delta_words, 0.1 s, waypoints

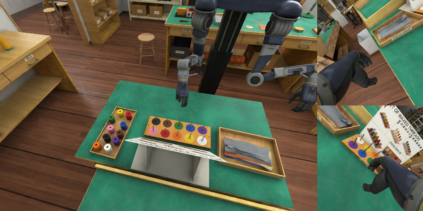R 166 727 638, 0 100 0, -4 0 -100, 50, tips 15 14 124, 24 79 125, 6 80 125, -10 40 67, -21 39 60. L 822 684 567, -12 99 2, 22 0 98, 47, tips 15 -16 124, 21 -78 125, 4 -78 125, -13 -78 122, -28 -80 109. Base. Camera 836, 0 77 64, 100 0 0

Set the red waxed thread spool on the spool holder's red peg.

R right 1 tipaway 0 close 1t500500500i500499500m500500500r500500500l500500499 L right 1 tipaway 0 close 1t500500500i500500500r500500500l500500500 B519455500
